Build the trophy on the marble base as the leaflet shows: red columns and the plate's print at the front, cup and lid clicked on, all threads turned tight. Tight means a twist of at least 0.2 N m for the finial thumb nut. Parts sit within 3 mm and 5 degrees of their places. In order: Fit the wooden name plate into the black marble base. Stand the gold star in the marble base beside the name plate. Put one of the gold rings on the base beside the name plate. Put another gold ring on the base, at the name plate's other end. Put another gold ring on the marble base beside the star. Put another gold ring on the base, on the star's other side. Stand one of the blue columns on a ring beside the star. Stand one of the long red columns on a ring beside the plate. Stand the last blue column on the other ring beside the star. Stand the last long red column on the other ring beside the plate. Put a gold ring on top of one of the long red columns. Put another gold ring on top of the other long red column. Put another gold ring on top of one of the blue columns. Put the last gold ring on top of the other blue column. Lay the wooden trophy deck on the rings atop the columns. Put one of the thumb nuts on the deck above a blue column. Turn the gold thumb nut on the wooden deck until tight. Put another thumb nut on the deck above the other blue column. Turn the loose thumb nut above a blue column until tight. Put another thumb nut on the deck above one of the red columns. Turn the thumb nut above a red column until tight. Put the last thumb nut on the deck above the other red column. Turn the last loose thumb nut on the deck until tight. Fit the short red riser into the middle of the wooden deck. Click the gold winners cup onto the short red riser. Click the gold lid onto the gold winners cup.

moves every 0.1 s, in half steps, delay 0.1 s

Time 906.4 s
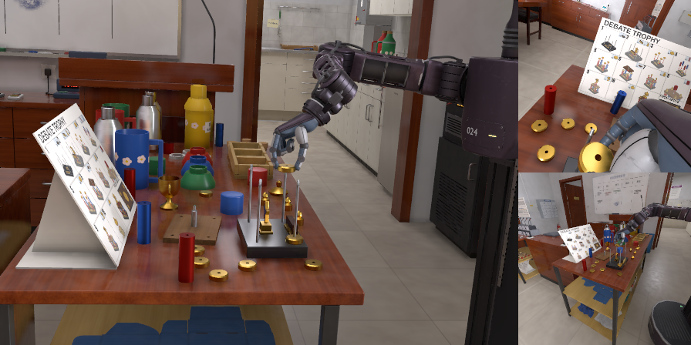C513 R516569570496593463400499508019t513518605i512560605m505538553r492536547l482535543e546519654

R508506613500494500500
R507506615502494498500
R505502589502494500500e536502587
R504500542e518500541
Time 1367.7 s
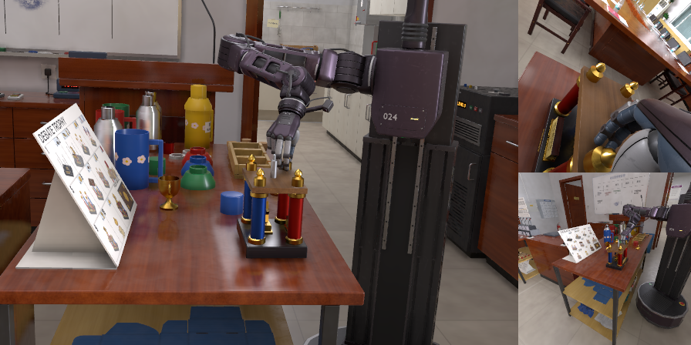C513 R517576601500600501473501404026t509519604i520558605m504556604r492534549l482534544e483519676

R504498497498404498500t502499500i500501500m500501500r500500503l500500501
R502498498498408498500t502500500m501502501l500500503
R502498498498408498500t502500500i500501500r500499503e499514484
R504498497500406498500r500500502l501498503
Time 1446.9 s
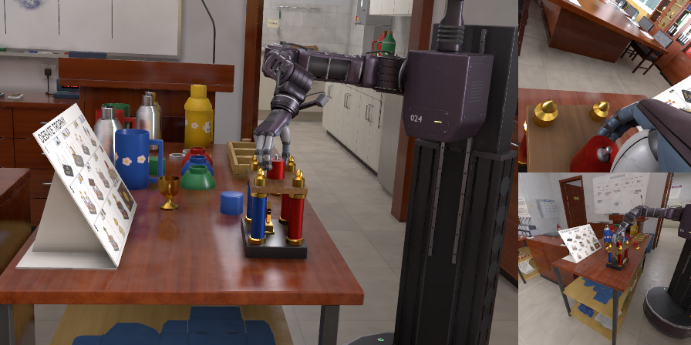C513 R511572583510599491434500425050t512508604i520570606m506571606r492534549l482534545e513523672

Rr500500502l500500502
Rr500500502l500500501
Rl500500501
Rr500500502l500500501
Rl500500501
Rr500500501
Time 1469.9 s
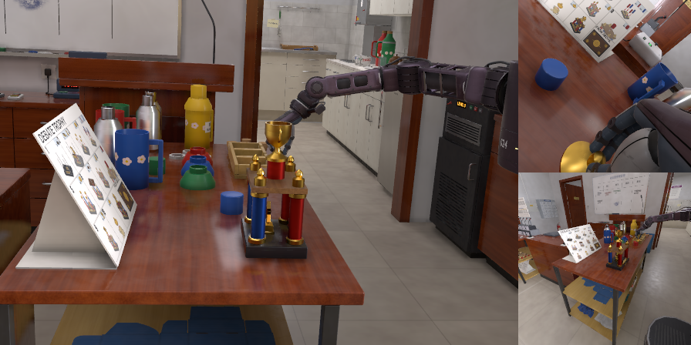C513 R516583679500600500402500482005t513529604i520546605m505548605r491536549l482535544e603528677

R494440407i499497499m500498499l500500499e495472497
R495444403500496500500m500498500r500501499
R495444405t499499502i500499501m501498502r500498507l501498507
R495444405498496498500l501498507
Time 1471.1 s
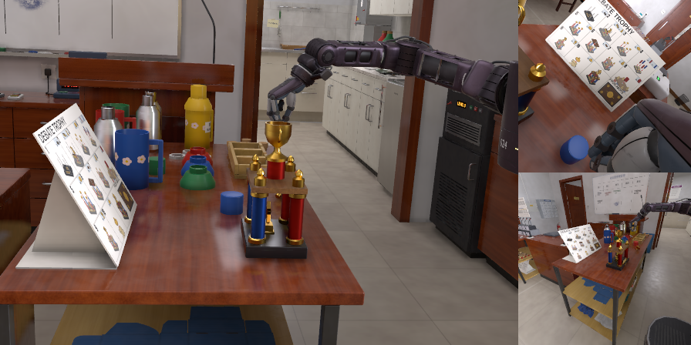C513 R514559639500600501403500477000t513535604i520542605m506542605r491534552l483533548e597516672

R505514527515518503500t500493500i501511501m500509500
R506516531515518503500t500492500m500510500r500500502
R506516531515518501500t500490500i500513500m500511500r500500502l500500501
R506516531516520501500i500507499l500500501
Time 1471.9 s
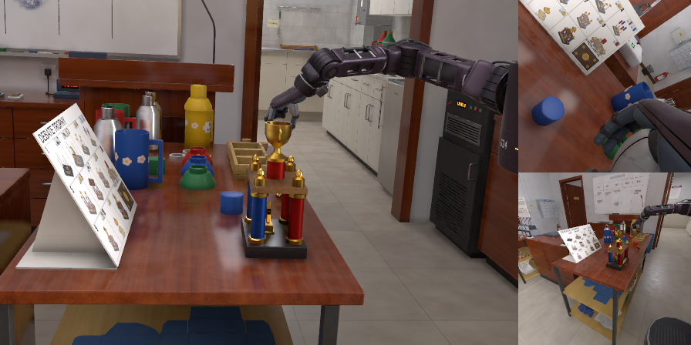C513 R516565653500598522400500503026t512520604i520558605m505559605r491534555l482533550e599517674

R504516530516520499500t500493500i500506500m500506500
R504516530516520499500
R504516530516518497500t500494500i500506500m500507500
R504518530516518497500e490494492
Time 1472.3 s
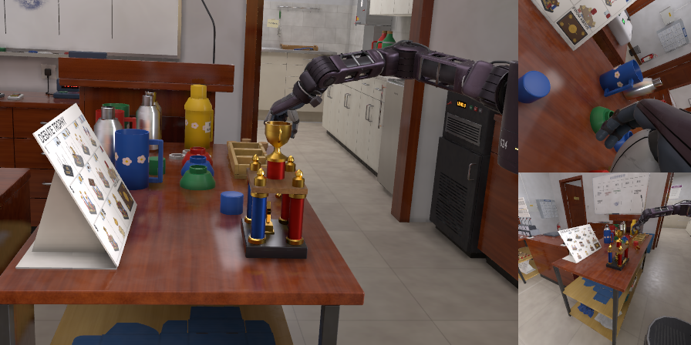C513 R516569660505594532402500517039t512513604i520565605m506565605r491534555l482533550e597518673

R506518531516520497500t500494500i500507500m500506500e486498491
R506516531515520495500e486502491
R504518532515518495500t500493500i500506500m500506500
R504522532515518495500
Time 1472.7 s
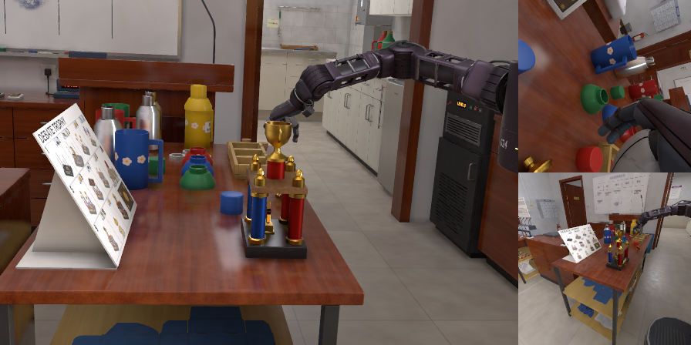C513 R517573668514590541405500531053t512507605i520572605m506572605r491534555l482533550e594518671

R504526532515518495500t500493500i500506500m500507500
R504528532515520493500
R504534530513518493500t500495500i500506500m500505500
R503544526511516496500
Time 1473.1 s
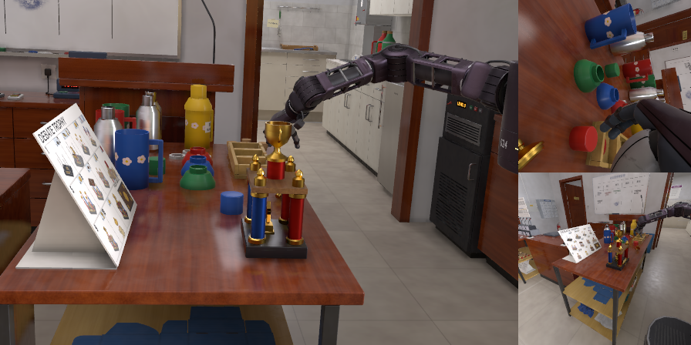C513 R518578674522585547409500542066t512500605i520578606m506579605r491534555l482533550e590520668

R502550520509512496500m500502500
R502552510505506497500
R502550502e483520487
R502550500e487516488
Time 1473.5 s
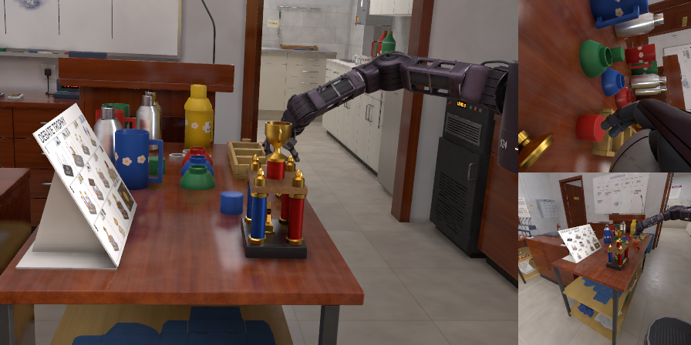C513 R518590679529581550413500550072t512497605i520582606m506582605r491534555l482533550e586524664

R502538498e490516492
R502520498
hold
hold
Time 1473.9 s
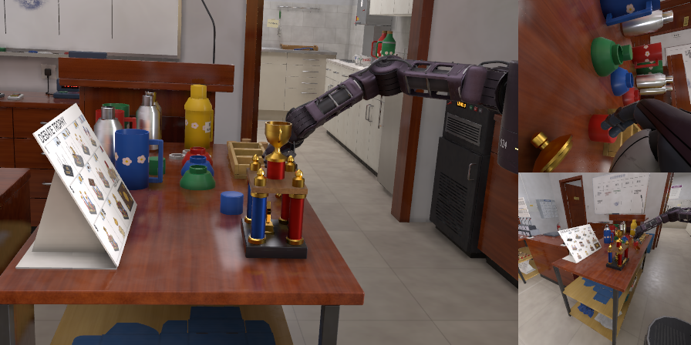C513 R518597679529581550413500550072t512497605i520582606m506582605r491534555l482533550e583527662

hold
R502524502500512500500
R503548504500522500500
R502554502502516500500
R502542500502506502500
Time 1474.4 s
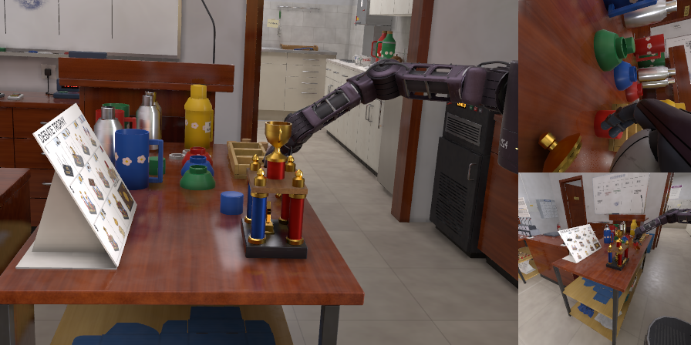C513 R519602679533581548418501557072t512497605i520582606m506582605r491534555l482533550e581531659

R504536499500502502500
R504532499
R502520498
hold
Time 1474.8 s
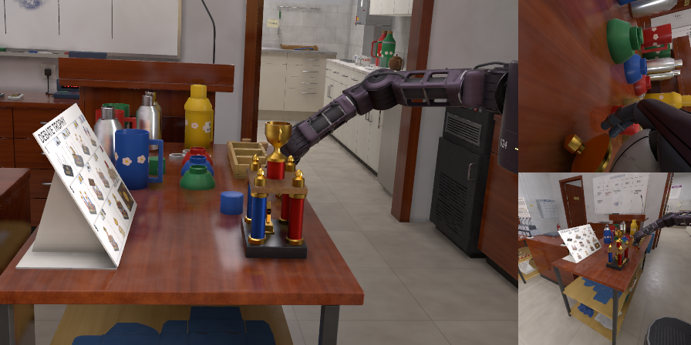C513 R519610679534581547419500559072t512497605i520582606m506582605r491534555l482533550e579537656

hold
R502498500t500504500i500496500m500495500
hold
Rt500504500i500496500m500495500
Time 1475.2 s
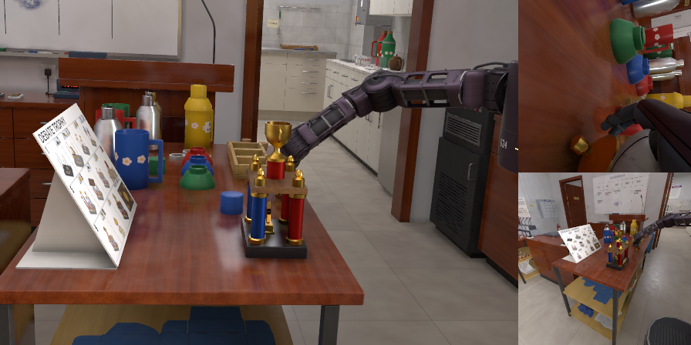C513 R519611679534581547419500559070t512498605i520581606m506581605r491534555l482533550e579537656

Rt500504500i500496500m500495500
Rt500504500i500496500m500495500
Rt500504500i500496500m500495500
Rt500504500i500496500m500495500
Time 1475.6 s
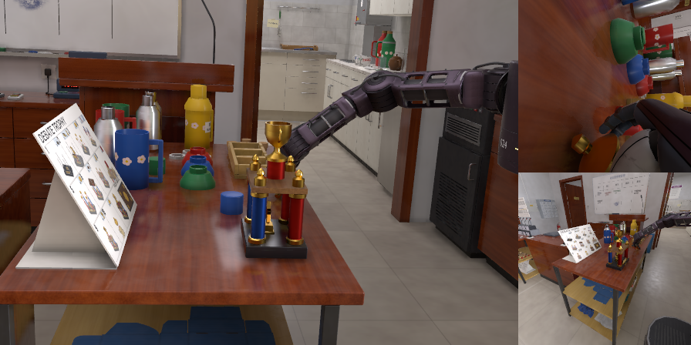C513 R519612679534581547419500559057t512504605i520575606m506573605r491534555l482533550e579537656

Rt500504500i500496500m500495500
Ri500496500m500495500
Rt500499500i500496500m500500499
Rt500503500i499500500m500498500
Rt501510500i499498500m500496499r500500499l500500499
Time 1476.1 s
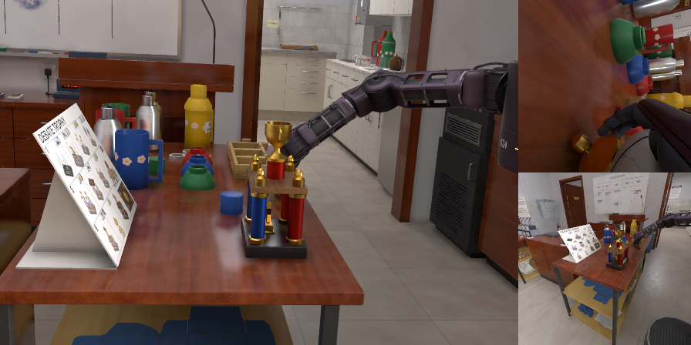C513 R519612679534581547419500559052t512505605i520570606m506569605r491534555l482533550e579537656

Rt501516499i499496500m500493499r500500497l501500498
Rt501516499i500494500m500492499
Ri499492499m500491498r500500498l501500498
Rt500515498i499492499m500490498r500500498l501500498
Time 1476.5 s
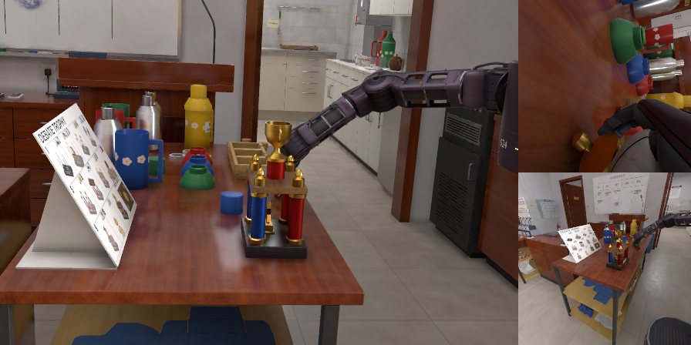C513 R519612679534581547419500559049t513508605i520570606m505569605r491533553l483533548e579537656

Rr500500498
Rr500500498l500500498
hold
Ri499494500r500500498l500500498
R502496498
R502490498
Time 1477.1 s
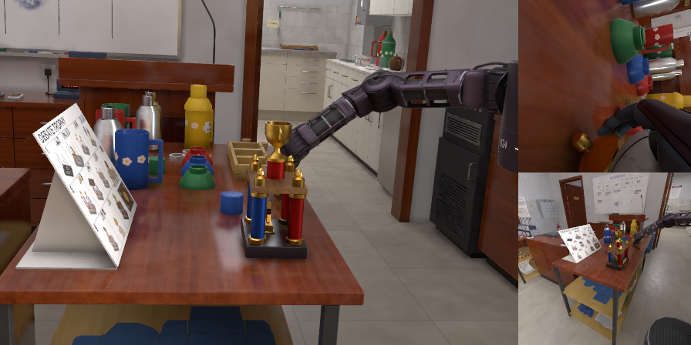C513 R519612679534581547419500559049t513507604i520569605m505568605r492533550l482533545e579537656

R502482498498500500500r500501499l500501499
R502472498496500503500
R499470494491500508500
R498476490480500514500
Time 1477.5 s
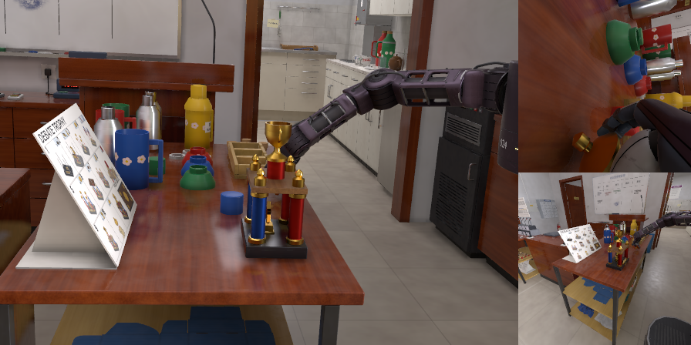C513 R519608679534582546419500559049t513507604i520569606m505568605r492534548l482534544e580535657

R495486485473500520500t499516498r500501499l500501499e524482528
R495494485470500522500
R495498485470500522500
R495500485470500522500
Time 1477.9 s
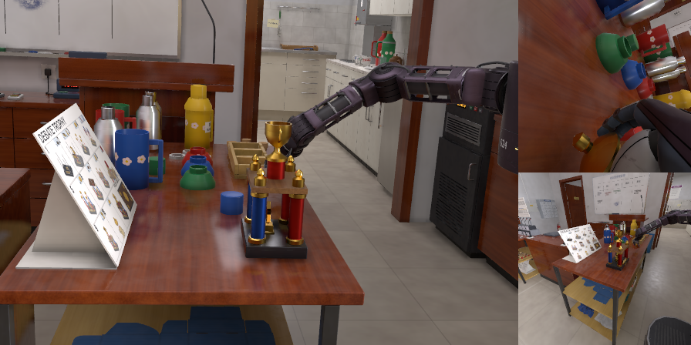C513 R517606676522593531419500559048t512508604i520569606m505568605r492535548l482534543e585532663

R495500485470500522500r500501499
R497500484470500522500
R497500484472498522500
R495500485470500524500
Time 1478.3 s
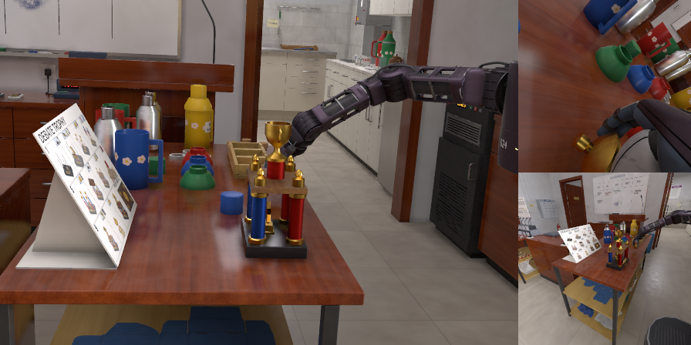C513 R515606672507599509419500559048t511508604i521569606m505568605r492536547l482535543e591532669

R495502485470500524500t502516499
R495502487470500522500
R495502485470500522500
R495502485470500522500
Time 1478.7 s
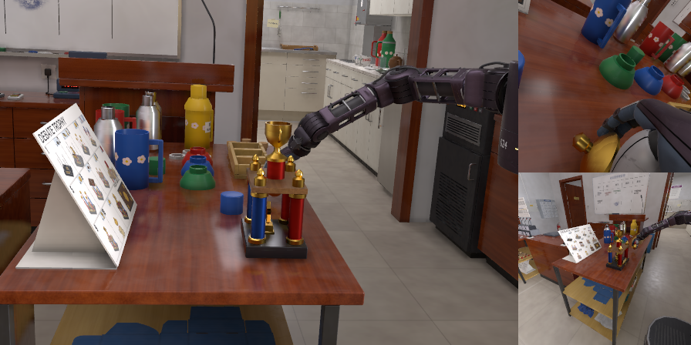C513 R514607669493599490419500559049t512508604i520569606m505568605r492536547l482535543e597534673

R495502485470500522500
R495502485470500522500
R495504485472500522500
R495504485472500522500
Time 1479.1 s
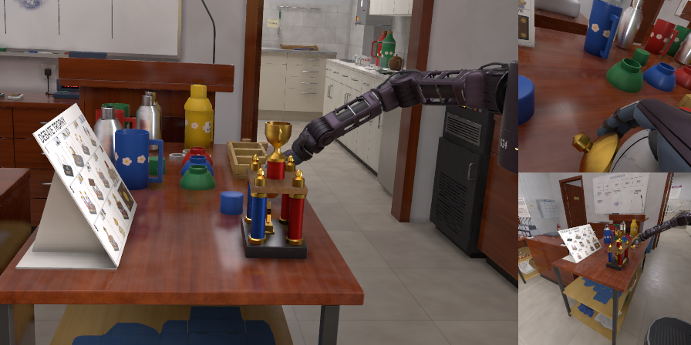C513 R512607665476591466419500559048t513508605i520569606m505568605r492536547l482535543e600536675

R495504485470500522500
R495506483470498524500
R495506483470498524500
R495506483470500522500
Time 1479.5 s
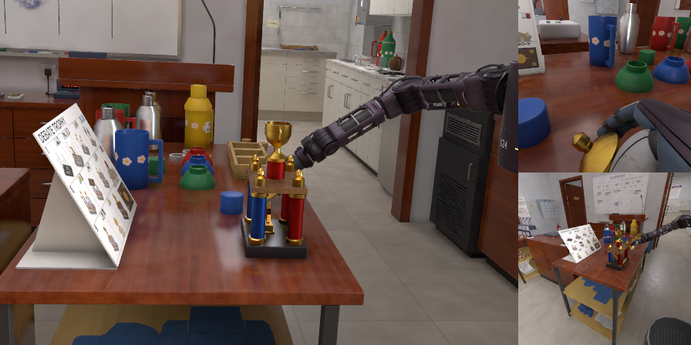C513 R510608661462576448419500558048t513508605i520569606m505568605r492536547l482535543e603542676

R493506483470500522500t500516498
R493506485470500522500
R496504489477500517500
hold
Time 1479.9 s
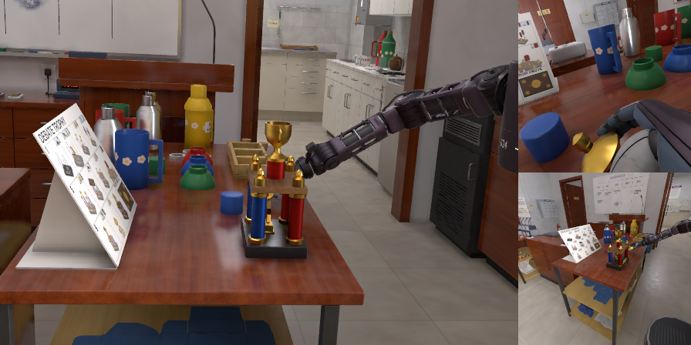C513 R508609658452556432418500558048t513508604i521569606m505568605r492536547l482535543e605551674

R502498498496502503500
R502498498
hold
hold
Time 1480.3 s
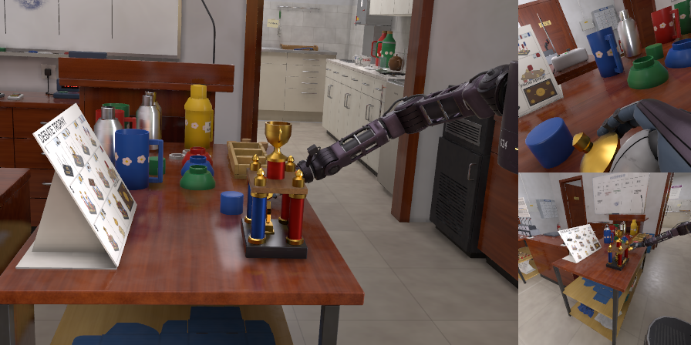C513 R507609657450550430419500558048t512508604i521569606m505568605r492536547l482535543e605554673

hold
R501508496504500497500
R501518496507500496500
R500520498505500497500
R500516498504500497500
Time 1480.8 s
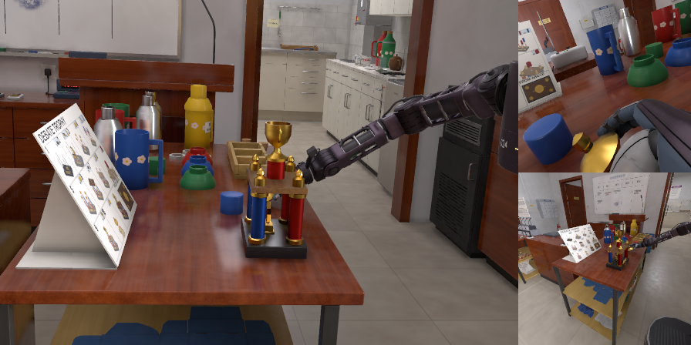C513 R507611657451553431419500558048t512508604i521569606m505568605r492536547l482535543e605555673

R502508498
hold
hold
hold
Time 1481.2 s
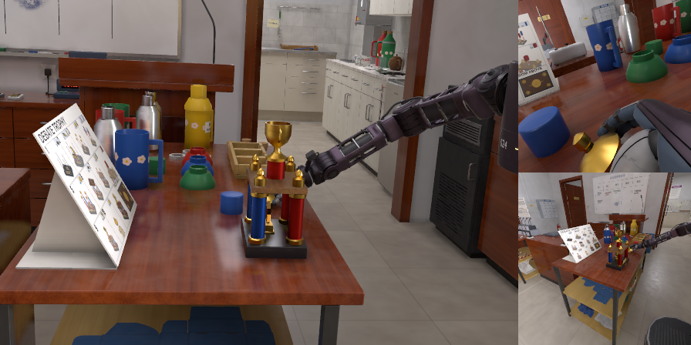C513 R507614657451554432419500558048t512508604i521569606m505568605r492536547l482535543e604555672

Rt499512499i499495499m501493499
Rt500504500i500498500m500498500
Rt500499500i500501500m500501500
Rt500497500i500503500m500503500
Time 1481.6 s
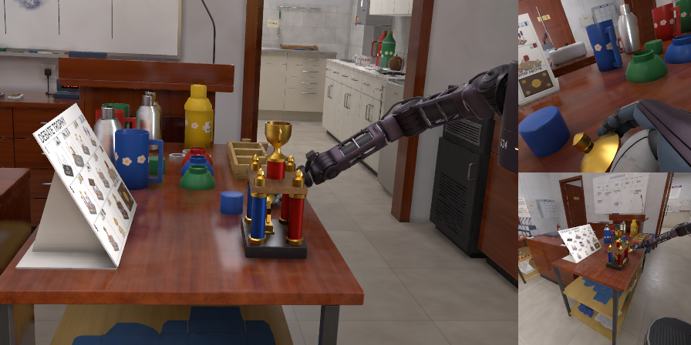C513 R507614657451554432419500558049t512507604i521570605m505569606r492536547l482535543e604555672

Rt500495500i500505500m500505500
Rt500485499i499516499m500518499r500500503l500500502
Rt500488500i499513500m500515500r500499503l500499503
Rm500509500r500498506l501498505
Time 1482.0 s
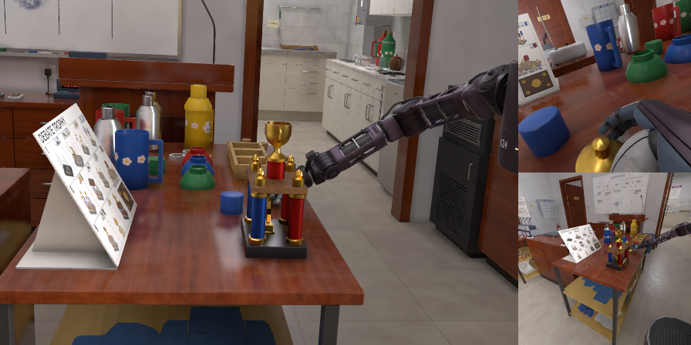C513 R507614657451554432419500558065t512500605i521578606m505577606r492536547l482535543e604555672

Rt501499500m500501500r500500503l500499503
Rr500500503l500500503
Rl500500502
Rr500500502
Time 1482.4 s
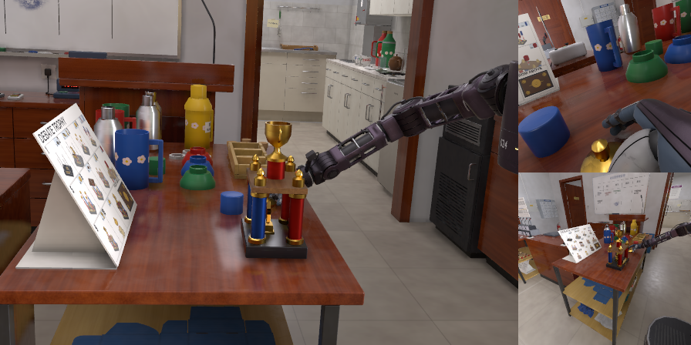C513 R507614657451554432419500558081t513493604i520586605m505586605r492535552l482533548e604555672

Rl500500501
Rr500500501
hold
Rr500499501l501500501
R502486500
R505464505
R507454505507498495500t500504501m500499500
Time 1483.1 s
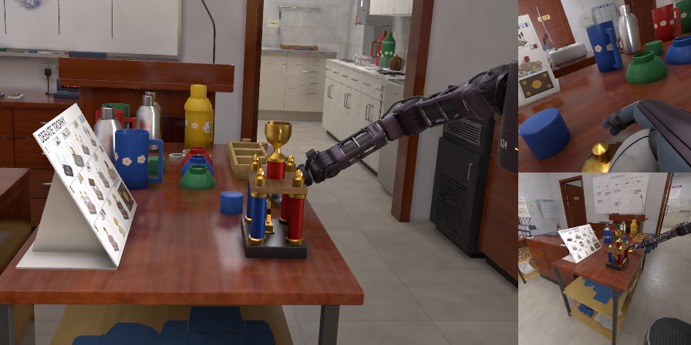C513 R507612657451554432419500558080t513493604i520586605m505585605r492534555l482533550e604555672

R504458501520498486500t500509502i500497501m500497500r500500499l500500499
R502466500529500480500t500506500i500496500m500496500r499500500l500499500
R502476498530500478500m500495500l500499500
R501482496532500477500i500492499m500495500r500500501l500500501
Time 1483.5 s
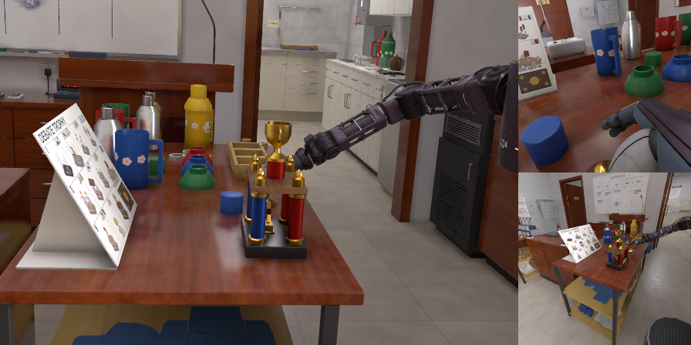C513 R508605658457566439418500558071t513499605i520583606m505583605r492534555l482533550e604544676

R501484496532498477500t500503500i500497500m500495500
R501486496532498477500t500505500i500496500m500495500e471454489
R499488494532498477500i500496500m500495500l500500499e471462485
R497488495532500477500t500504500i500491500m500495500e470472483
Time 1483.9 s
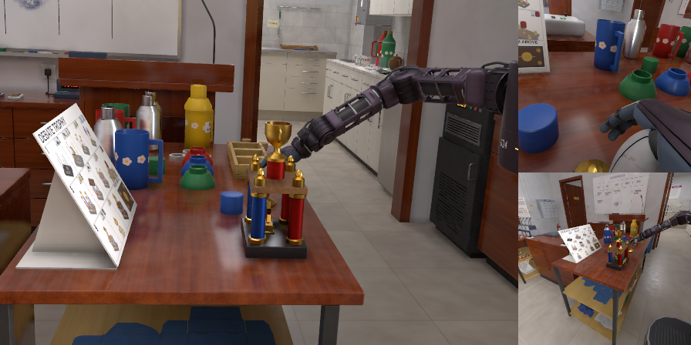C513 R508602659470586458418499557060t513503605i520576606m505576605r492534556l482533551e600534675

R498490492532500475500t500504500i500496500m500495500e470482482
R498490492532498477500t500510500i500496500m500495500e470486482
R498490492532498477500t500504500i500496500m500495500e469488478
R496490493532500477500t500509500i500490500m500495500
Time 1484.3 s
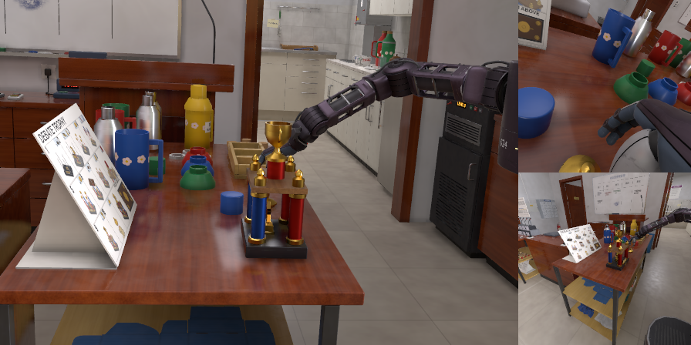C513 R508600658486597480417500556046t513510605i520569606m505569605r492534556l482533550e594529671

R497490495532500477500t500504500i500495500m500495500
R499492494525498483500i500495500m500495500e473500479
R499494496513500491500m500498500e490508492
Rt500504499i500496499m500498499r500500499
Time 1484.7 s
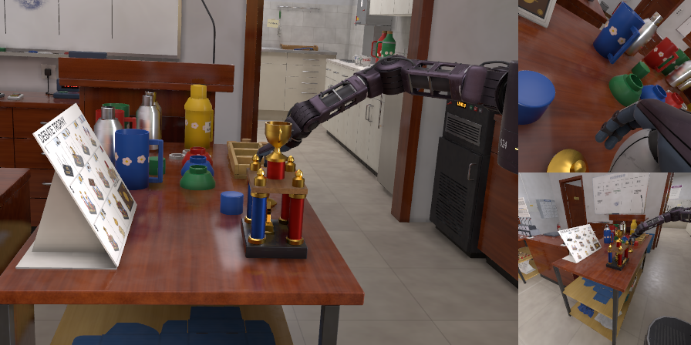C513 R508599658499600499417500556035t513515605i520562606m505564605r492534556l482533550e587527666

Rt499503500i500499500m500498500
Rt500505499i500498499m500497499
R502504498t499500500i500501500m501500500
R502524498t500499500m500499500
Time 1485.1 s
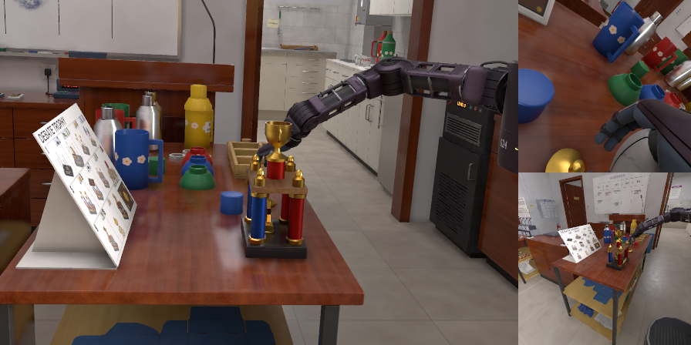C513 R508599658500600500418500557028t513519604i520559605m505561605r492534555l482533550e587528665

R502546498
R502550500r500500501
R502538500
R502520498
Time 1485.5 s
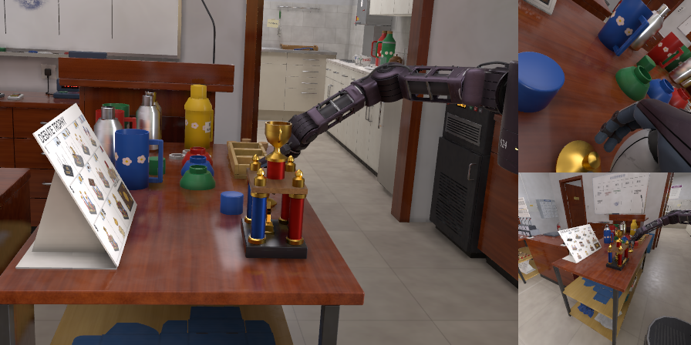C513 R508608658500600500418500557030t513518604i520560605m505560605r492534555l482533550e585532664

Rm500501500
hold
Rt500504500i500495500m500496500
R502498500
Rt500504500i500495500m500496500
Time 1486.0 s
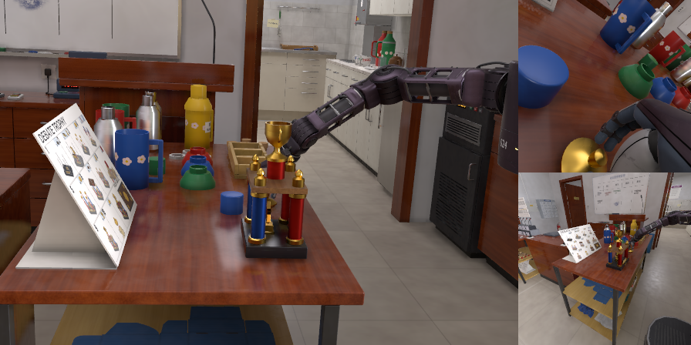C513 R508610658500600500418500557028t513519604i520559605m505560605r492534556l482533550e585533663

Rt500504500i500495500m500496500
Ri500495500m500496500
Rt500503500i500495500m500495500
Rt500503500i500495500m500495500
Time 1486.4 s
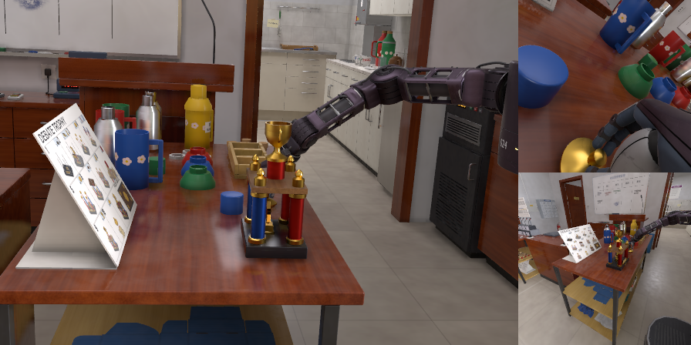C513 R508609658500600500418500557017t513524604i520552605m505554605r492534556l482533550e585533663

Rt500504500i500495500m500495500
Rt500499500i500499500m500495500
Rm500495500
Rm500495500
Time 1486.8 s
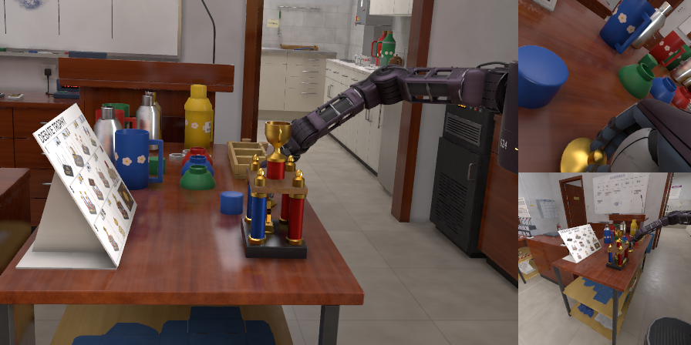C513 R508609658500600500418500557011t513525605i520549606m505548605r492534556l482533550e585533663

Rt500506499i499496499m500500499r500500499
Rt500510498i499495499m500500499r500500498l500501498
Rt500507499i500497499m500501499r500500497l501500498
Rm500498499l501500498
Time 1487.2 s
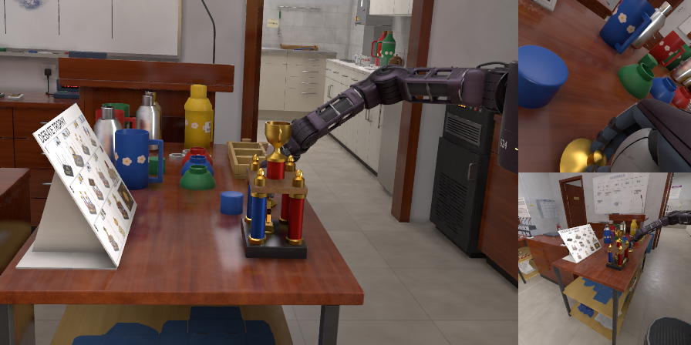C513 R508609658500600500418500557010t512525604i520548606m505547605r492534555l482533549e585533663

Rt501506499i499496499r500500498l500500498
Rm500497499r500500498
Rr500500498l500501498
Ri499495498r500501498
hold
R502496498
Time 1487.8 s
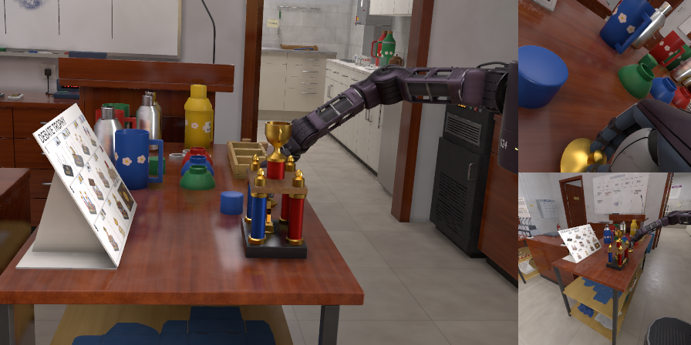C513 R508609658500600500418500557009t512526605i520548606m505547605r492534551l482534545e585533663

R502494498t502507498i499496499r500501499
R502490500
R502484500
R502478498
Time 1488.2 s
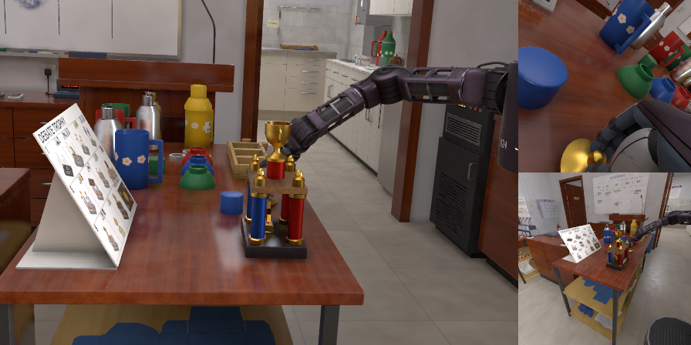C513 R508609658500600500418500557009t513526605i520548606m505547605r492535550l482534545e585533663

R502474498
R502478498
R502488500
hold
